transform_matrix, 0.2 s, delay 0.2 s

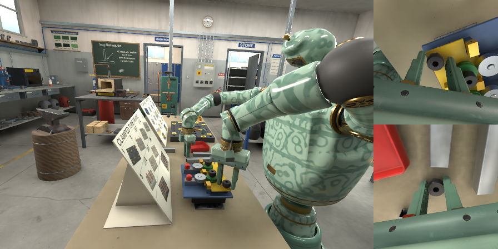R 499 -230 856, 0 0 -100, -25 97 0, 26. L 403 150 935, 0 1 -100, 82 -57 -1, 35. Base. Camera 590 623 1264, -9 -96 -27, -100 8 5
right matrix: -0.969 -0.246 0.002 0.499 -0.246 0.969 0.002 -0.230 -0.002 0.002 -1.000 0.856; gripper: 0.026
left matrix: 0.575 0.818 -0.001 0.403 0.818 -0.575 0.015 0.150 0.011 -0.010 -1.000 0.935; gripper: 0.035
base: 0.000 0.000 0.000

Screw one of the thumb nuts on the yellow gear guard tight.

right matrix: -0.969 -0.246 0.003 0.499 -0.246 0.969 0.001 -0.230 -0.003 0.001 -1.000 0.855; gripper: 0.000
left matrix: 0.804 0.594 0.001 0.403 0.594 -0.804 0.012 0.150 0.008 -0.010 -1.000 0.935; gripper: 0.000
